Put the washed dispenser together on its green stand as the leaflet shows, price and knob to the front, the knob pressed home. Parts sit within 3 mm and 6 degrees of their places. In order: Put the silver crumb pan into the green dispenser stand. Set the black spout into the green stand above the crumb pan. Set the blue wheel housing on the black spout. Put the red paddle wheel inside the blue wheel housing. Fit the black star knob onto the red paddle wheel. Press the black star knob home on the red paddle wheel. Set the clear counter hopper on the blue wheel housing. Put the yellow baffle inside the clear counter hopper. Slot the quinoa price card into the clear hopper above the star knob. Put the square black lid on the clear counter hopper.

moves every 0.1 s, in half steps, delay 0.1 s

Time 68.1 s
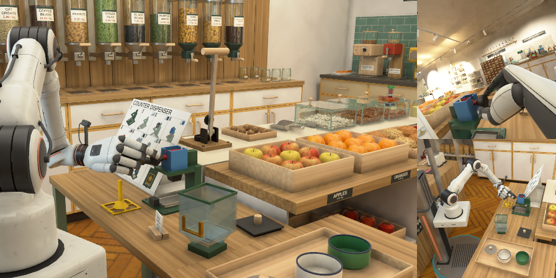C513 R459588566590533527541452422021t521536677i522592678m509564589r486561579l469560572e400507507

hold
R502498498t502530492i504472491m500500501l501499501
R504498498t503539487i506463486
R504498500502502500500t504540486i507463485
R506498502504502500500t504541486i507462485m500500499
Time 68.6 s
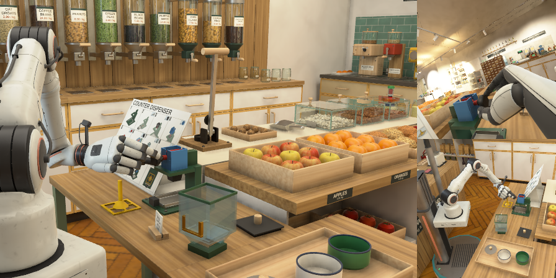C513 R460588566590533527541452422020t520536676i522591678m509564590r486561580l469559573e400507507

R510498503506502500500m500500499l500501500
R512498505506502500500t511538487i494462484
R512498505506502500500t514539487i501462484
R513498507508500501500
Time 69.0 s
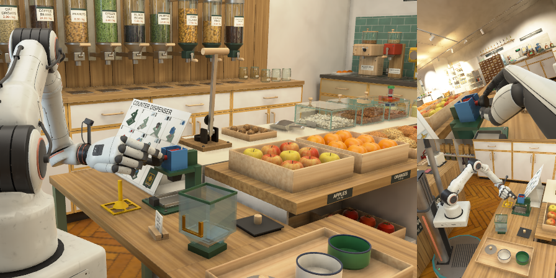C513 R461588567591533526539455420019t515537676i523592678m509564589r486561580l469560572e401508508

R517498509506500502500
R515500507504500502500t515537487i493461483
R515500509t511536488i491465485
hold
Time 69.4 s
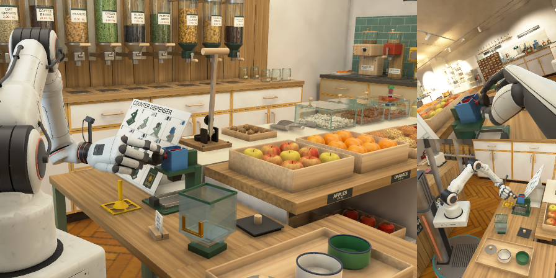C513 R461588568591532527539459418016t512540675i532591678m509564589r486561580l469560572e401508508

hold
hold
Rt515528491i484477490
hold
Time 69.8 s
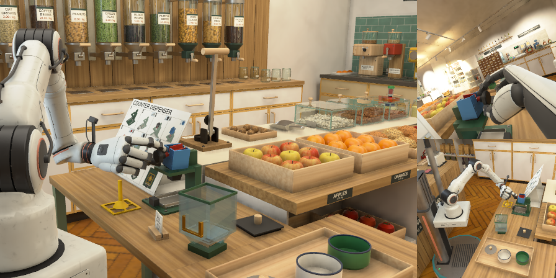C513 R464588569591533527539459418003t509548673i544580675m509564589r486561580l469560572e402508508

R498498496t516526491l500500499
R496500496t515521494i496475490r499501499
Rt515526492i499471488
Rt514531490i502467486l501500500
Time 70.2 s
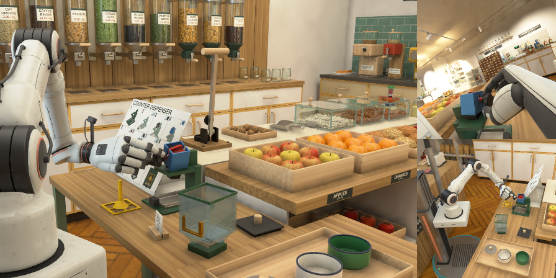C513 R463588569591532528540459418012t508542674i525587677m509564589r485561579l468560572e402508508

Rt512534489i505465485
Rt509534489i502466485
Rt508526492i499475489m500501499
Rt508527492i505473489
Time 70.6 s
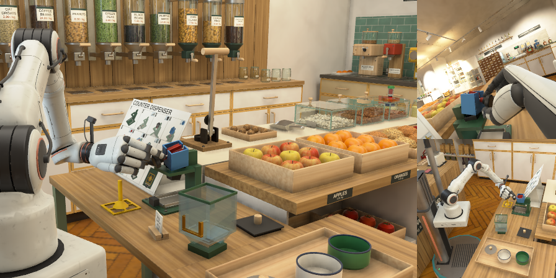C513 R463588569591532527539459418013t508541675i522586677m509564589r485561579l468560572e402508508

Rt508531491i506469487
Rt508535488i504467485m500499501
Rt508531490i499473488
Rt510522495i495485494m500500499r500501499l500500499
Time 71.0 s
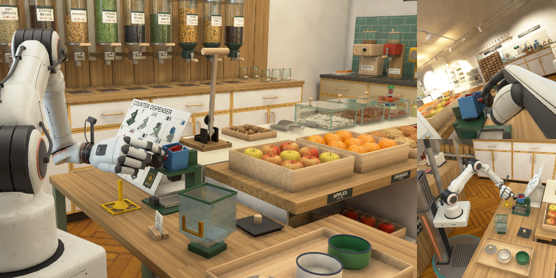C513 R463588569591532527539459418008t503544673i529582676m509564589r485561579l468560572e402509508

Rt510519496i500483493
Rt510524494i504477491m500500499l501500500
Rt509528492i503474489m500500501
Rt509531490i503471487r500499500
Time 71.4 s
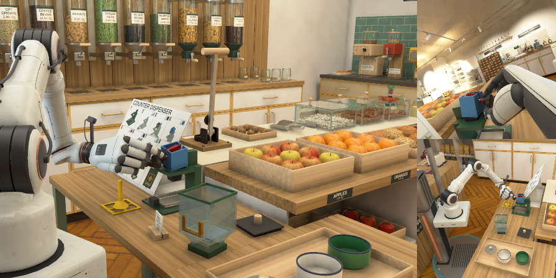C513 R463588569591532527539459418010t503542673i526583676m509564588r485562578l468560571e402508508

Rt509532490i502471487
Rt509534490i502468486
Ri501469486
Rt512529492i498477490
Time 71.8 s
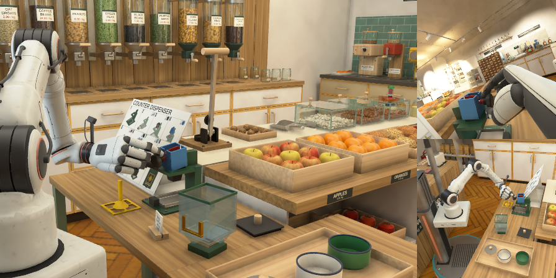C513 R463588569591532527539459418006t498544672i529579675m509564588r486561579l469560571e402508508

Rt514530492
Rt515532491i500476489
Ri503473487
Ri501475488
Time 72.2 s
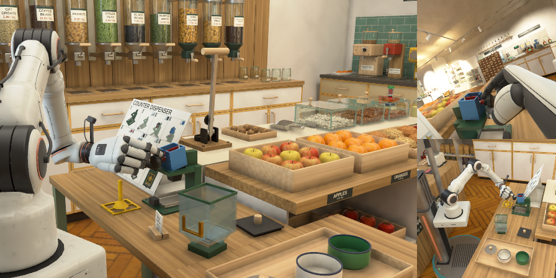C513 R462588569591532527539459418004t496545672i530576675m509564588r486561579l469560571e402508508

Ri497480491
Rt516531492i502476488
Ri505473487
hold
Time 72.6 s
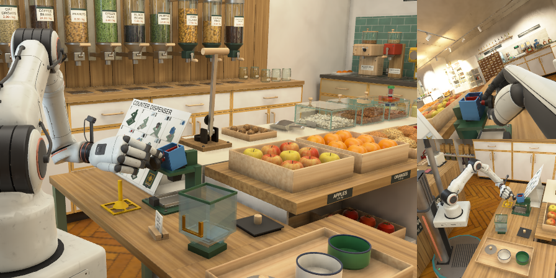C513 R462588569591532527539459418007t492542671i524576674m509564588r486561579l469560571e402508508

Rt518534491i505474487
Ri503476488l501500501
R502502496500500500500
R502502496504502500500
R502502496506502499500
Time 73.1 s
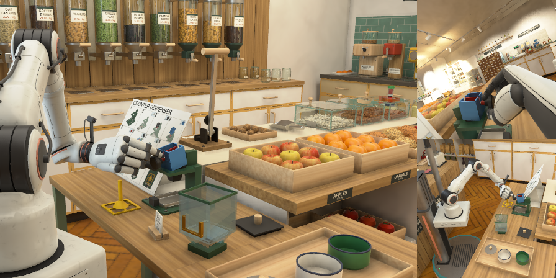C513 R463588569591532527539459417006t493543671i526575674m509564588r486561579l469560572e402509508

R502502496510502497500
R502502496512502495500
R502502496515502493500
R502500496517502493500
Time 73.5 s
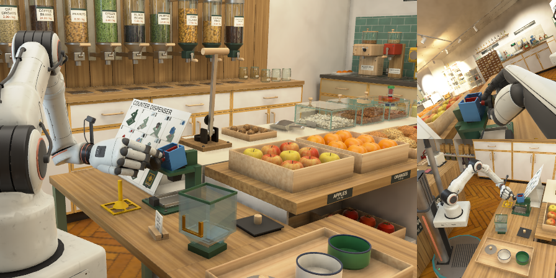C513 R463588569592527528537465414005t492543671i526575674m509564588r486561579l469560572e402510509

R502500496516502495500
R502500496514502495500t519532492i502478489
R502498496510502495500t519528494i502482491
R502498498508502497500t530522498i498490496m500500499r500501499
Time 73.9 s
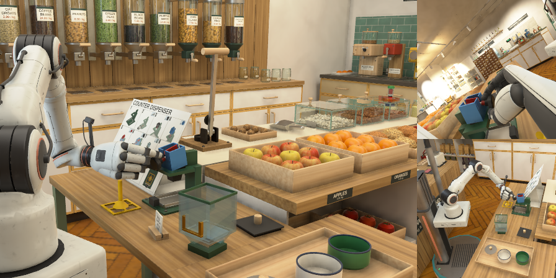C513 R463588569593520530534473410003t491545670i528573673m509564588r486561579l469560572e402512510

Rt530522497i497490495
R500498496t528527495i500482492m500499500
Rt519533491i503474488m500500501r499500500
R502500498t513527491
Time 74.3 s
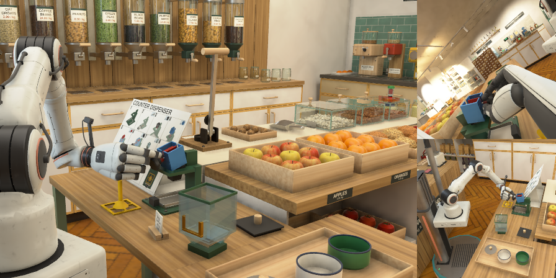C513 R463587569594517530533476409000t511551673i525573673m509564588r486562579l469560572e402513510

Ri503478489
Rt511529490i503474488
hold
Rt511529489
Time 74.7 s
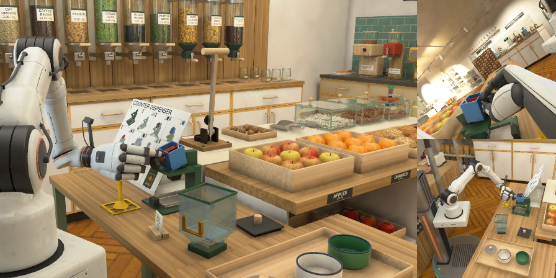C513 R462587569594517530533476409000t514555673i528569673m509564589r485562579l469560572e402513511

Rt513530489i503477489
Rt509520493i502485493
R503502492t502504498i500497498l500500501
R503498492t498499499i499501499l500500501
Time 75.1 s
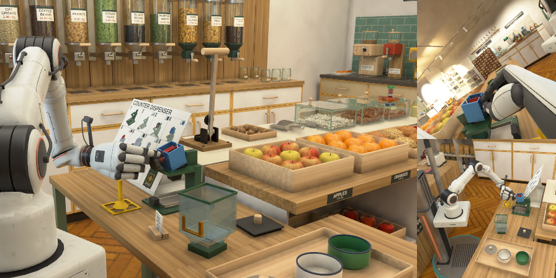C513 R462587569594517530533477409000t514555673i528567674m509564589r485562579l469560572e402513510

R501494492t496498500i497501499l501500500
Rt499498500i499503500l501500500
Rt500498500i499504501
Rt503493501i498513503m500499504r500499502l500499502
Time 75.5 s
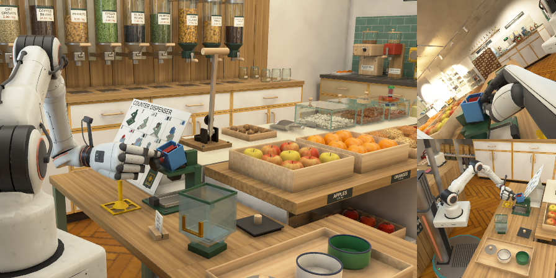C513 R462587569594517530533476409000t512552673i527568673m509564589r485562579l468560572e402512510

Rt507483503i496527505r501497508l501497507
Rt510475503i496532504m500500507r501498505l501498505
Rt510471502i496531502m500496507r501496506l502498507
R498498498t504485501i499515501m499498511r500497505l501499505
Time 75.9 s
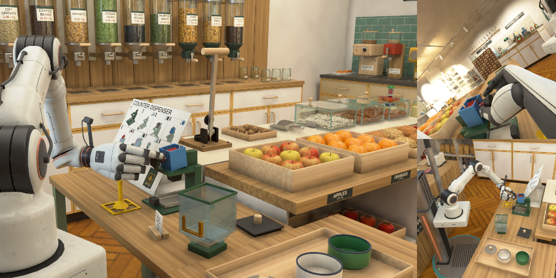C513 R462587568594517530533476409023t519535676i523595677m509563594r486559585l469557578e402512510

R496498496t500497500i500504500r500498505l501499505
R497498494t498504500
R495498494m500501502r500500503l501500502
R495498494r500501502
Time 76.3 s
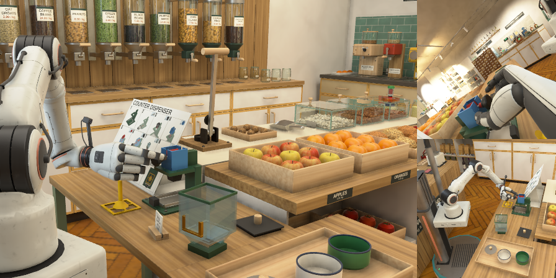C513 R462587568594517530533476409042t522522676i522610678m508561604r486556591l470556583e401512510

R495498494r500501502
hold
R498500496
hold
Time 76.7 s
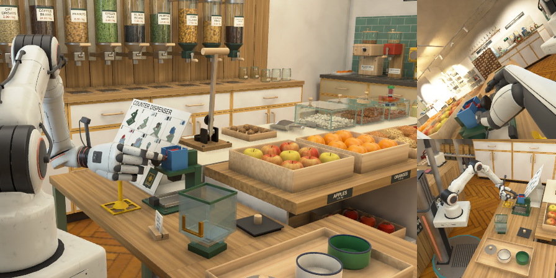C513 R461587567594517530533476409041t521523676i522609678m508562605r486557593l470556585e401512510

R498498496
hold
hold
hold
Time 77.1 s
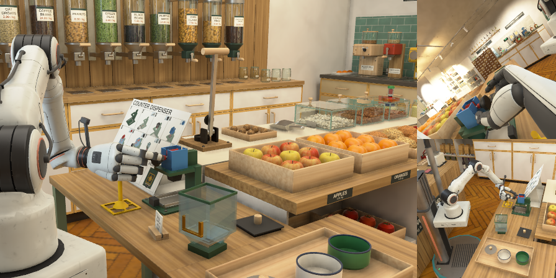C513 R460587567594517530533476409041t521523676i522609678m508562605r486557593l470556585e401512510

hold
hold
R504498498
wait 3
R500500496498498500500
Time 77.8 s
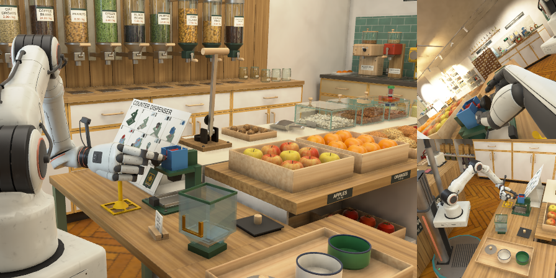C513 R461587567594517530533476409041t521523676i522609678m508562605r486557593l470556585e401512510

R500500496492496497500
R498500496486494497500
R496502496480490494500
R495502494474488494500
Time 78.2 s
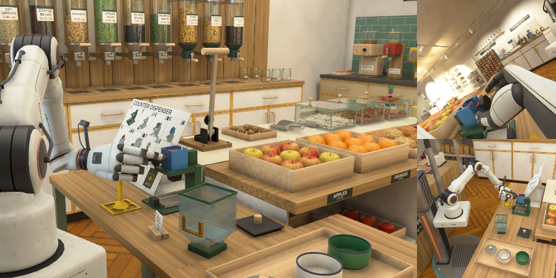C513 R461588567593518532536469412041t521523676i522609678m508562605r486557593l470556585e400512510

R495502494473486492500
R495502494471486492500
R497504494471486492500
R496502496474486494500
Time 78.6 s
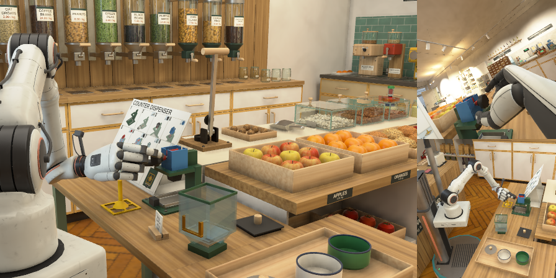C513 R459589567591521537542448426041t521523676i522609678m508562605r486557593l470556585e399511509

R496502496478488494500
R496500496486494495500
R498500496492496497500
R500498498496498500500
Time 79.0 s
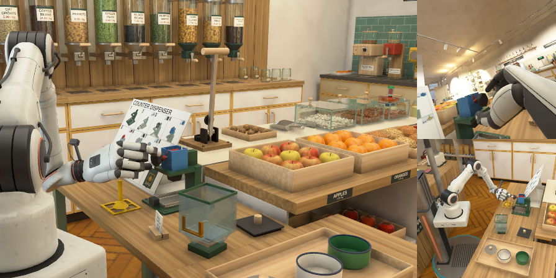C513 R458590566589523540545437437041t521523676i522609678m508562605r486557593l470556585e398510508

hold
hold
hold
R502498496496500496500t500506500i500495500
R504496496491500493500
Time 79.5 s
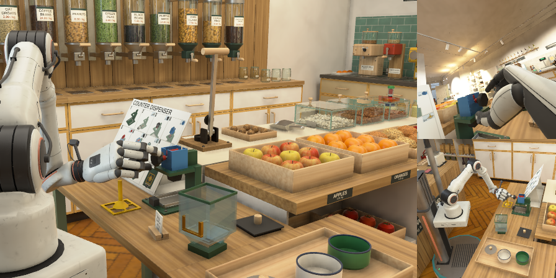C513 R458590566588524541546436438041t521523676i522609678m508562605r486557593l470556585e398510508

R504494498489500491500t500505500i500496500
R504494496489500491500t500504500i500496500
Rt500504500i500496500
Rt500504500i499496500
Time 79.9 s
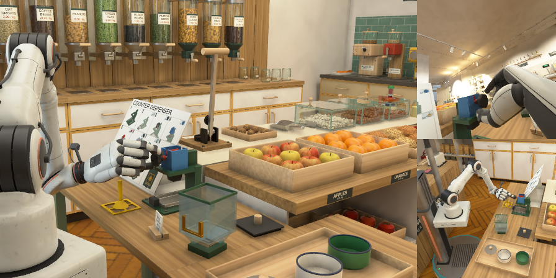C513 R459589566590522539542429444032t521529676i522604678m509562605r486557593l470556585e398511509

Rt500504500i499496500
Rt500504500i499495500
Rt500504500i500495500
Rt500504500i500495500
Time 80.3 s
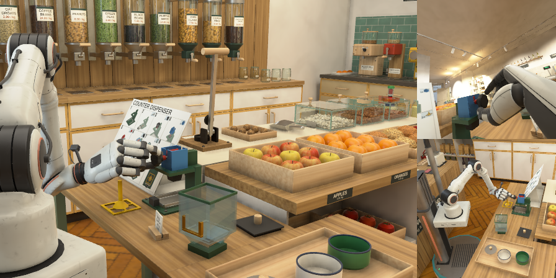C513 R459589566590521539541428444026t521534677i521600678m509562605r486557593l470556585e398511509

Rt500504500i500495500
Rt500499500i500494500
Rt500505499i500493499m500500499r500500499l500500499
Rt501513497i502487496m500500496r500500496l500500496
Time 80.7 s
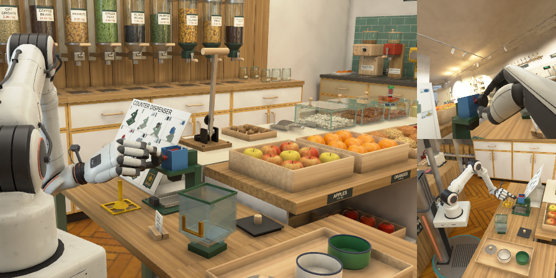C513 R459589566590521539541428444021t521537677i521596679m509562605r486557593l470556585e398511509

Rt502520495i503483495m500500495l501500496
Ri502484495m500500495r500500496l501501496
Rt501520495i502483495m500500496r500500496l501501496
Rt501524494i502478494m500500496r500500496
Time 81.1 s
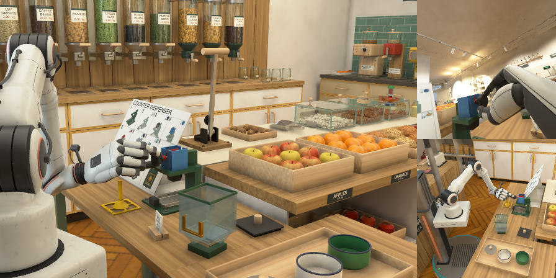C513 R459589566590521539541428444019t522538676i522594678m509562600r486557589l470556580e398511509

R502498498t503535488i505466488m500500496r499501496l500501497
R502498500t504539486i506463486m500500496r499501496l500501497
R504498500t504539486i507462485m500500496r500501496l500501497
R506498500m500500496r500501497l500501497
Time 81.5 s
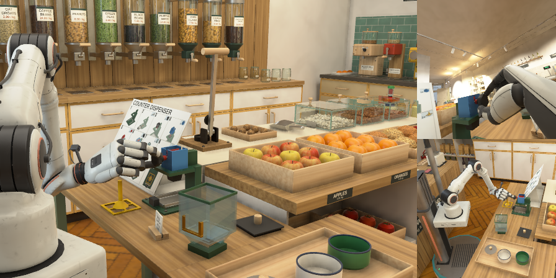C513 R459589566590521539541428444018t522539676i521594678m509562595r486557584l470558576e399511509

R508498503502500500500m500501496r500502498
R509498507502500502500
R511498507502500502500m500502498r499502499l500501499
R511498509
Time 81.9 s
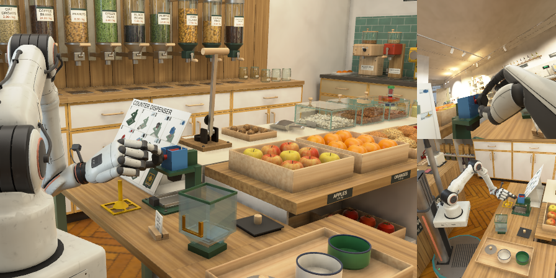C513 R460589566590521538541429443017t520540676i527594678m509563590r486559581l469559573e399511509

R511500509t507538487r499502499
hold
Rt509538487
Rt506538487
hold
R513500509502500502500
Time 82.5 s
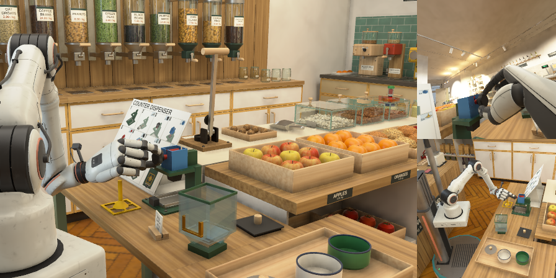C513 R460589566590521538541429442018t519540676i527594678m509564589r485561580l469560573e399511509

R517500511
R519500514502500502500
R521502514502498502500
hold
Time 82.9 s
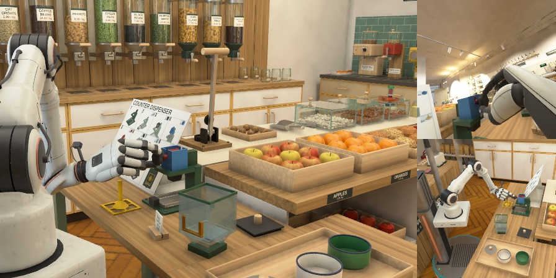C513 R460588567590521538541431440018t517540676i527594678m509564589r485561580l469560573e399511509

hold
R515500509498500500500
R512502505496498498500
R504502500492498497500
R498502498490498497500
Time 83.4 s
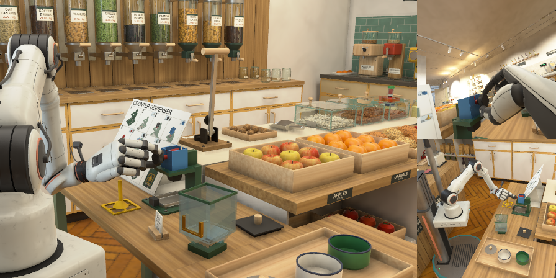C513 R460588567590521538541431441018t516540676i528594678m509564589r485561580l469560573e399511509

R494500496492498497500
R493500493
R495500494498498500500t506538486
hold
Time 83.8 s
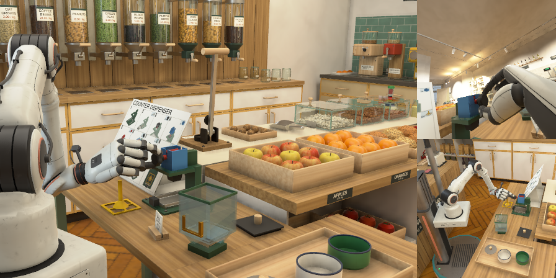C513 R459589566590521538540427445018t519540676i528594678m509564589r485561580l469560573e399512509

hold
R498498498504500504500
R498498496507500507500
R498496496513498511500
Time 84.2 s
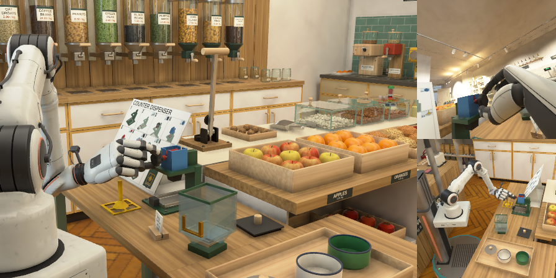C513 R459589566590521539541428444018t519539676i528594678m509564589r485561580l469560573e398511509

R498496496517498515500t504539486
R498496496519500518500
R498498496519500516500
R496496496515498513500
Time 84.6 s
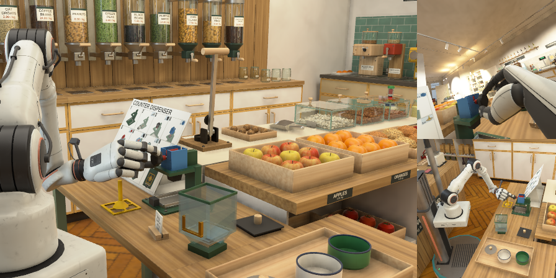C513 R459589566588524541546437438018t518539676i528594678m509564589r485561580l469560573e398508507

R496496496511498511500
hold
hold
R502498500t504529491i500469489
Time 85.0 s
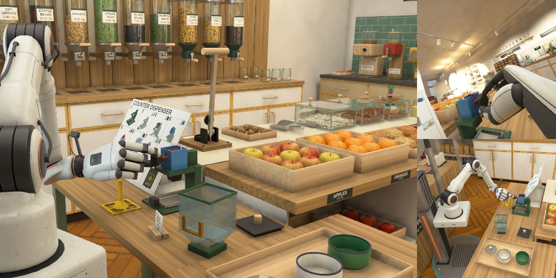C513 R459589566586526544551448431018t518539676i528594678m509564589r485561580l469560573e398506506

R508496503t501510498i499490498
Rt500499500i500501500
R504498500t500499500
Rt500499500i501501500
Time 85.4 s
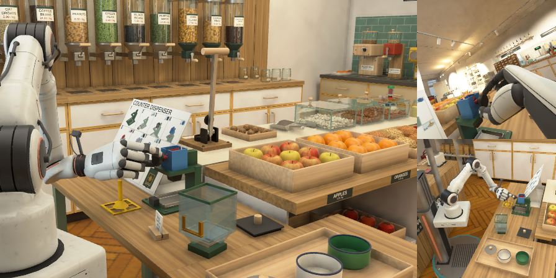C513 R460589566586526544551448432020t517538676i527595679m509564589r485561580l469560573e399505506

R500498496t501499500i501502500
R495496494t501494500i500506500m500499503r500499502l500499502
R487492489t503486500i497513500m500499508r500500505l500500504
R480486480500500502500t503484500i495517500m500499508r500499506l501498505
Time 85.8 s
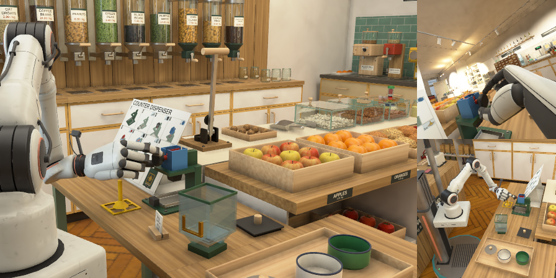C513 R460589566586526544551448432023t518536676i529597679m509564589r485561580l469560573e399505505

R474482470498502506500t502484500i495518500m500500509r501495506l502497508
R478474456495502514500t501485500i497517499m500499508r501496506l501496505
R489468441492502521500t501484500i498517499m500499507r500499507l501498504
R512466431490504529500t501483500i499517500l500500503
